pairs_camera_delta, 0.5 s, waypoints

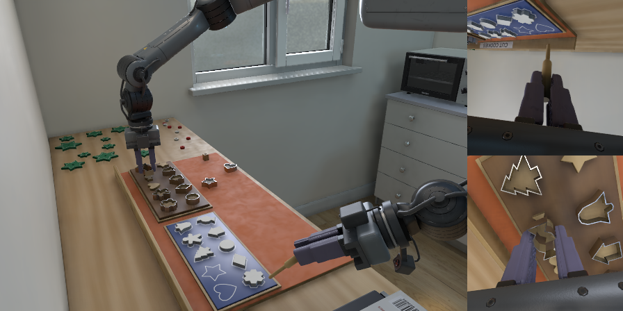R -259 35 1066, 3 92 39, 97 -13 22, 26. L 113 155 573, -85 37 36, -21 38 -90, 11. Base. Camera 499, -3 -92 -39

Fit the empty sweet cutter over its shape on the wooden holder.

R: position x=+0 y=+6 z=+5 rotation rx=+0.0 ry=+0.4 rz=+0.6 grip=-26 | L: position x=+0 y=+0 z=+0 rotation rx=-0.1 ry=+0.1 rz=+0.0 grip=-11 | base forward=+0 left=+0 turn_left=+0.0
